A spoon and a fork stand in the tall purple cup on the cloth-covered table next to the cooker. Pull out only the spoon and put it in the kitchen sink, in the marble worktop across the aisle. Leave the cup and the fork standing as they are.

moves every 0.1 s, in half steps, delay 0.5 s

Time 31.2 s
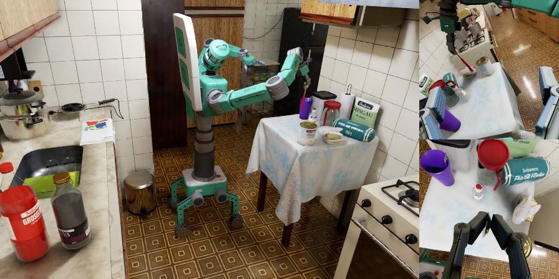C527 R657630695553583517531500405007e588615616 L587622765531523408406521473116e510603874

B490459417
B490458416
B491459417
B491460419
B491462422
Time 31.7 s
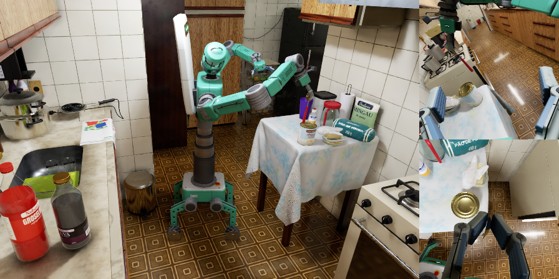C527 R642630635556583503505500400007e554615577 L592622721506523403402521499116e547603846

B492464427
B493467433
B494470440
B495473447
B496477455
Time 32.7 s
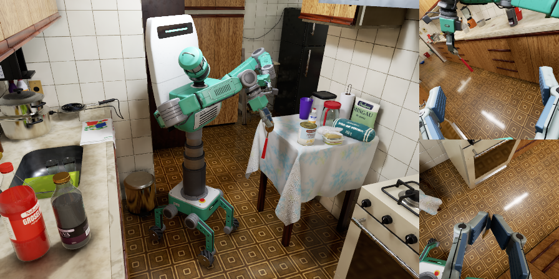C527 R564630534550583474453501412007e460614531 L566622633455523414416521549116e592604766

B503501493
B505501486
B507501479
B510501473
B511502468
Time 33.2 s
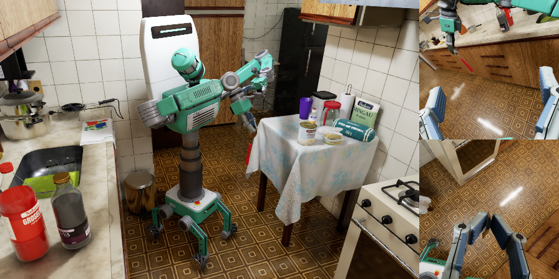C527 R547630523547583470445501416007e444614528 L557622622448523418420521556116e596604751

B513503462
B515504456
B517504450
B518504445
B520503441
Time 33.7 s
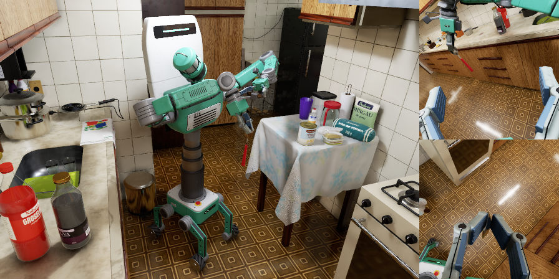C527 R541630518545583467440500420007e437614529 L557622616443523421424521561116e602604742

B522504436
B523504432
B524504428
B525504425
B526505422
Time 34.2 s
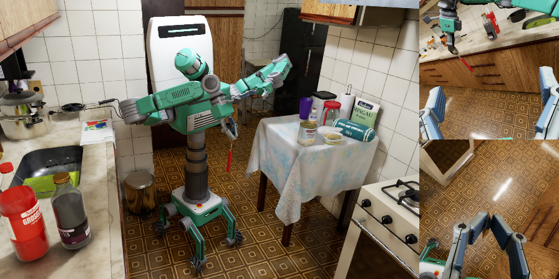C527 R522630505539583460428500431007e422615533 L554622599431523432435521573116e620604716

B528505419
B529505417
B529504415
B529504413
B530505412
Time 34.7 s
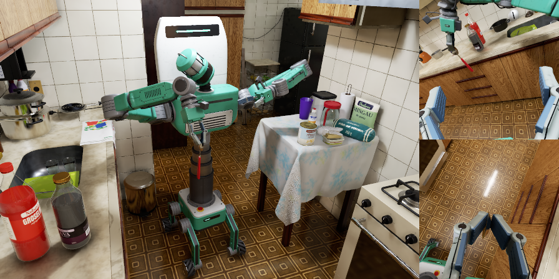C527 R490630492527583451413500451007e399615544 L544622575416523451455521587116e637604672

B530505412
B530505411
B529505413
B529505413
B529504414
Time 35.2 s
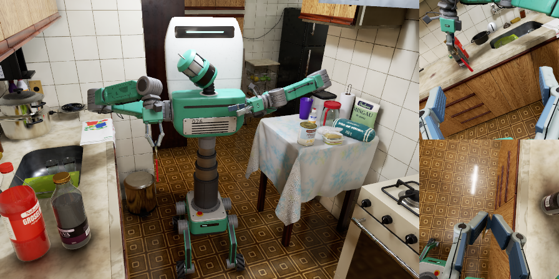C527 R448630488511583445402500480007e377615565 L525622550405523479484521596116e642604614

B529504415
B528505417
B527505420
B526504423
B525504427
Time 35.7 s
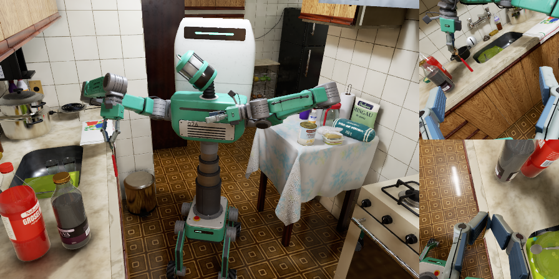C527 R404630497493583444401500512007e362615593 L497622532403523510515521597116e629604555

B523504430
B522504434
B521504439
B520504443
B518503448
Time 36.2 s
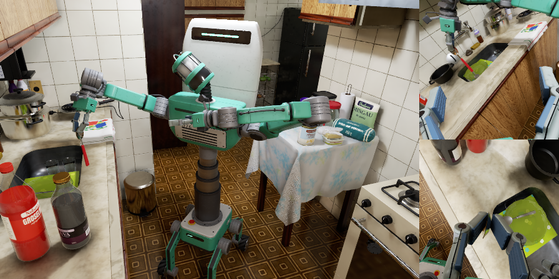C527 R368630518477583449409500541007e356615622 L467622523411523539543521588116e600604506

B515503453
B513503459
B512503464
B510502470
B508502476
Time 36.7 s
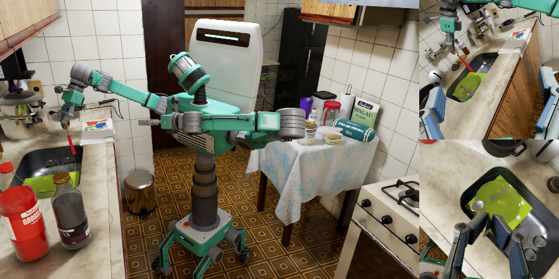C527 R345630541466583456421500561007e358615645 L442622523422523558563521575116e568604476

B506501482
B504501489
B502500495
hold
hold
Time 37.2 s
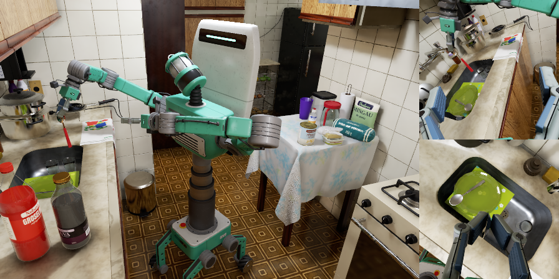C527 R333630559460583461431500572007e362615659 L427622526432523569573521565116e544604461

hold
R495520509502506498500
R488546518503512495500
R477572525505518493500
R474586530505522491500
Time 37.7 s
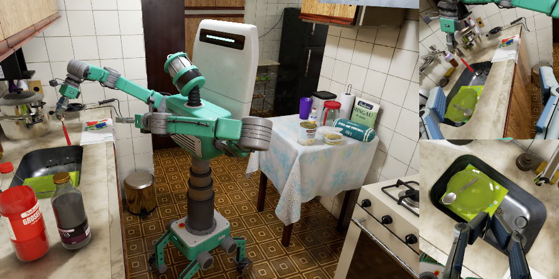C527 R331630563458583463434500575007e363614663 L423622527434523572575521562116e538604457

R473594534505524489500
R473594534506526489500
R471594535507526491500
R472594532507524491500e488540502
R472594530506522489500
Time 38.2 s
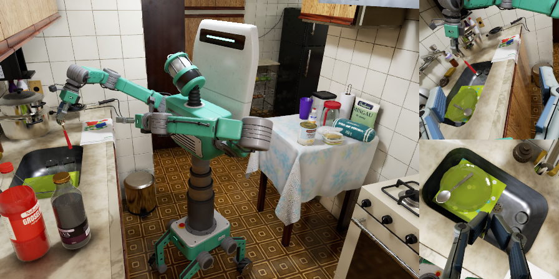C527 R328639566458585468440500580007e362617664 L424622527434523572575521562116e538604458

R473592526506520487500
R476588516506514487500
R479584505506508485500
R477580497506502483500
R477574493506500483500
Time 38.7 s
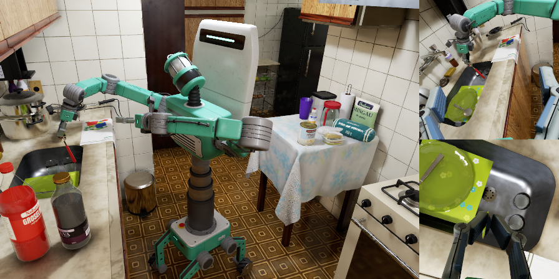C527 R320665575460590482459501591007e359626667 L423622527434523572575521562116e538604458

R477560491504500485500
R472546490503500492500
R468536488501500496500
R464530487
R462530487499500504500
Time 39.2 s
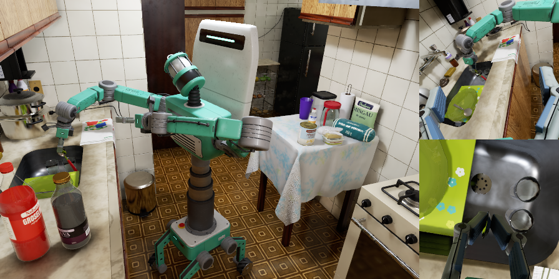C527 R313689578472595491470500595007e356635663 L423622528434523572575521562116e538604458

R460536486497500508500
R460542488497500510500
R462544487498500512500
R466546491496500515500
R470546490494500515500
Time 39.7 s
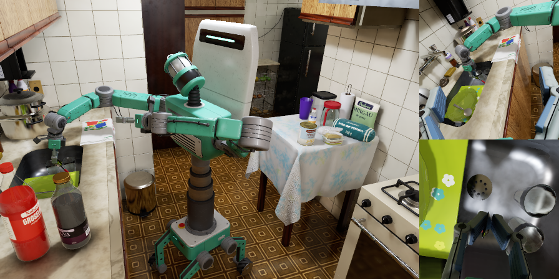C527 R304702575480598494470500595007e354640654 L424622528434523572575521562116e538604458

R473548492494500515500e498536486
R477546491496500515500
R483542494496500513500
R489540495495500511500
R492538497495500511500
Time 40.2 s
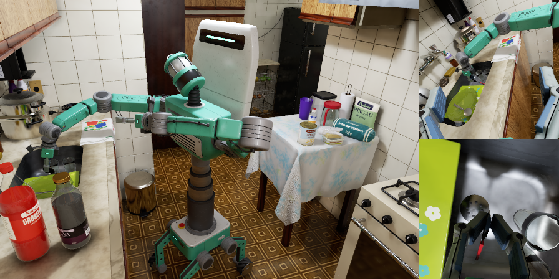C527 R294713572473596492470500595007e354646647 L423622527434523572575521562116e538604458

R491534495495500511500
R492528497497500508500
R494518499499500506500
R498508500499500506500
R502500500499500504500
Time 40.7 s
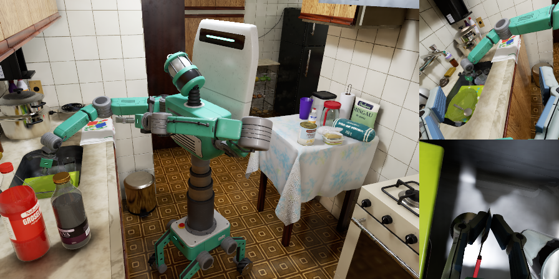C527 R288725570464593489470500595007e354653645 L423622527434523572575521562116e538604457

hold
hold
R502496500500500502529
hold
hold
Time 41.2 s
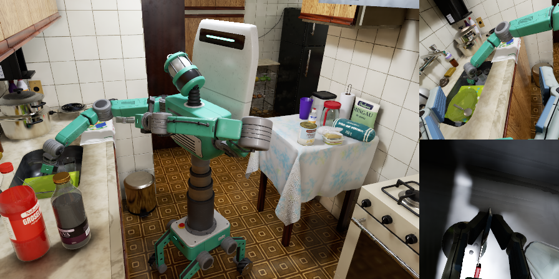C527 R286732569459590487469500595007e354657643 L423622527434523572575521562116e538604457

hold
hold
R502496502
R507488503
R513472504
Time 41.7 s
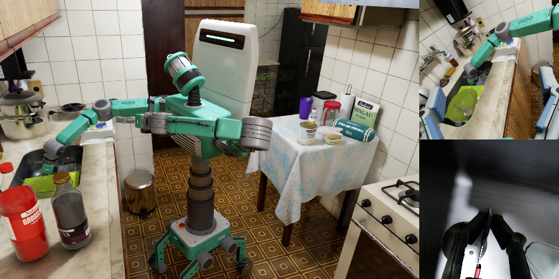C527 R286732569458590487469500595007e354657643 L423622527434523572575521562116e538604457

R521452507
R530432510
R538422513
R540416514
R542412514500500500509
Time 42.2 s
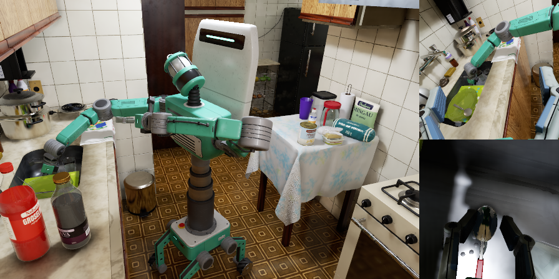C527 R286731569458590487469500595036e354656644 L423622527434523572575521562116e538604457

R544410514500498500500e505466536
R549408515500496500528e508468539
R555406516498494502500e510466543
R557404518499494504526e512462543
R559402520499492504500e512468539
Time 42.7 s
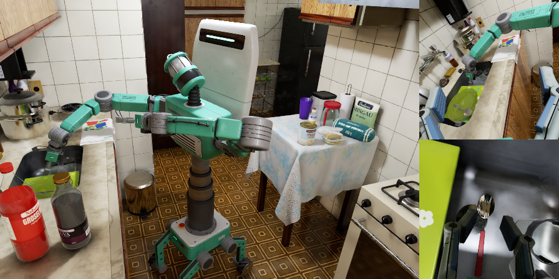C527 R295713572457590487469500595036e354647653 L423622528434523572575521562116e538604457

R559404518499492504530
R555412516499492504500
R546424514498494502516
R536442511500496502500
R523464507
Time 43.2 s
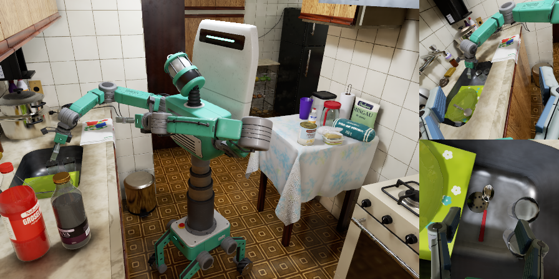C527 R308690576456588483465500594087e356637665 L423622528434523572575521562116e538604458

R512484502500498500500
hold
hold
hold
R502496500
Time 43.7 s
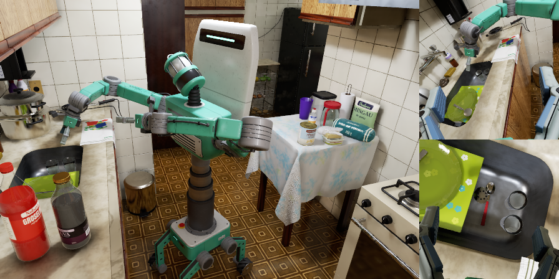C527 R320671580454586480460500592116e360630674 L424622528434523572575521562116e538604457

hold
hold
hold
hold
hold
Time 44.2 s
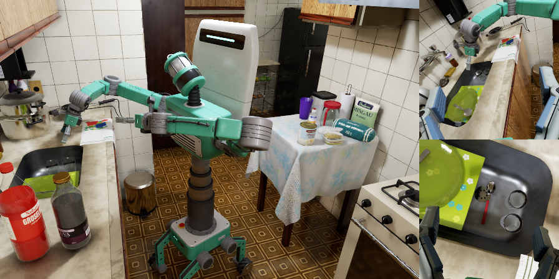C527 R320670580454586479459500591116e360629675 L423622528434523572575521562116e538604457

hold
hold
hold
hold
hold
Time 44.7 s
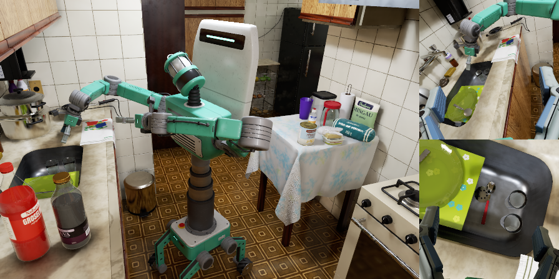C527 R320670580454586479459500591116e360629675 L423622528434523572575521562116e538604457

done
